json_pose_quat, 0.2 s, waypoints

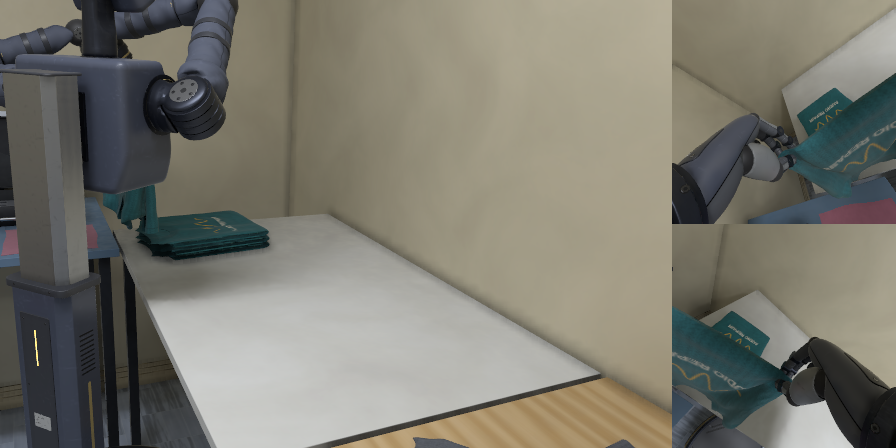R 320 115 420, 0 0 -100, 83 -56 0, 2, tips 15 42 123, 18 59 126, 4 58 125, -13 52 122, -28 53 109. L 445 301 419, 0 0 -100, -83 57 0, 2, tips 20 -40 124, 29 -56 126, 4 -57 126, -13 -49 122, -27 -51 109. Base. Camera -1016 -1005 603, 89 37 -27, 40 -92 5
{"right": {"position": [0.320, 0.115, 0.420], "rotation": [0.000, 0.883, 0.468, -0.001], "gripper": 0.002, "thumb": [0.015, 0.042, 0.123], "index": [0.018, 0.059, 0.126], "middle": [0.004, 0.058, 0.125], "ring": [-0.013, 0.052, 0.122], "little": [-0.028, 0.053, 0.109]}, "left": {"position": [0.445, 0.301, 0.419], "rotation": [0.000, 0.466, -0.885, 0.002], "gripper": 0.002, "thumb": [0.020, -0.040, 0.124], "index": [0.029, -0.056, 0.126], "middle": [0.004, -0.057, 0.126], "ring": [-0.013, -0.049, 0.122], "little": [-0.027, -0.051, 0.109]}, "base": [0.000, 0.000, 0.000]}

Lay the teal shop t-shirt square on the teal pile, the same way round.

{"right": {"position": [0.309, 0.122, 0.403], "rotation": [0.001, 0.883, 0.469, 0.000], "gripper": 0.000, "thumb": [0.020, 0.071, 0.108], "index": [0.020, 0.037, 0.117], "middle": [0.005, 0.048, 0.121], "ring": [-0.012, 0.051, 0.122]}, "left": {"position": [0.435, 0.308, 0.403], "rotation": [0.001, 0.469, -0.883, 0.001], "gripper": 0.000, "thumb": [0.020, -0.073, 0.107], "index": [0.020, -0.037, 0.117], "middle": [0.005, -0.045, 0.120]}}
